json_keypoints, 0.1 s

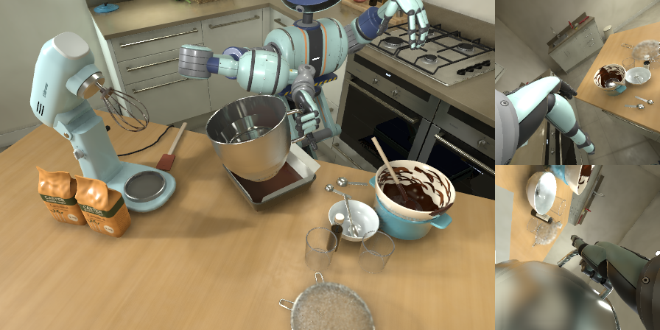R 538 -399 249, 28 -94 -18, 96 28 1, 0, tips 65 98 76, 23 47 56, 5 45 53, -12 42 47. L 470 -8 395, 0 0 -100, -100 -9 0, 96, tips 15 12 123, 21 -106 124, 4 -106 125, -13 -107 122. Camera 1122 -806 780, -67 33 -66, 47 88 -3
{"right": {"points": [504.2, -285.4, 270.3, 528.4, -401.4, 248.6, 547.6, -395.7, 248.9], "thumb": [65.4, 98.0, 75.7], "index": [22.7, 46.7, 56.5], "middle": [5.4, 44.9, 53.1], "ring": [-12.4, 41.5, 47.2]}, "left": {"points": [470.6, -8.0, 514.7, 412.6, -12.6, 394.8, 528.1, -2.5, 394.6], "thumb": [15.0, 12.0, 123.1], "index": [21.1, -105.7, 124.2], "middle": [4.0, -106.2, 125.3], "ring": [-12.5, -106.9, 121.5]}}

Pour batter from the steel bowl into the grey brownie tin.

{"right": {"points": [521.1, -330.2, 265.5, 545.4, -446.7, 247.6, 564.6, -440.9, 246.9], "thumb": [64.0, 95.2, 79.5], "index": [23.1, 48.9, 55.8], "middle": [5.3, 48.2, 52.7], "ring": [-12.2, 44.7, 46.2]}, "left": {"points": [468.8, -6.2, 515.3, 410.9, -10.8, 395.4, 526.5, -0.7, 395.3]}}
